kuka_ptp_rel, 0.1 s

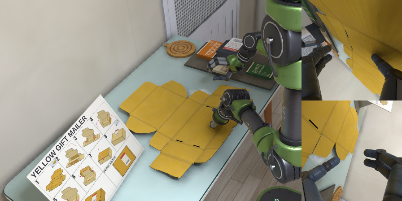R joints 15 -12 106 21 -72 -62, 518 -194 142, 73 59 -36, 19 34 92, 49, tips 0 -33 131, 12 32 133, -12 32 133. L joints -41 -13 101 -19 -67 -35, 417 -59 76, 46 -64 -62, 18 75 -64, 91, tips 0 54 145, 12 -53 147, -12 -53 147. Torso joints 681. Base. Camera -85 919 1114, 50 -57 -65, -82 -56 -14

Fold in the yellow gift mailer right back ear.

R: PTP_REL {A1 0.37, A2 3.79, A3 -5.83, A4 2.20, A5 2.18, A6 -9.24}
R: GRIP(47.9)
R: SET_thumb({thumb_x 0.0, thumb_y 3.2, thumb_z -1.2})
R: SET_index({index_x 0.0, index_y -2.5, index_z -1.3})
R: SET_middle({middle_x 0.0, middle_y -2.6, middle_z -1.3})
L: PTP_REL {A1 -2.23, A2 -0.34, A3 -3.38, A4 -6.94, A5 3.57, A6 7.02}
L: GRIP(91.0)
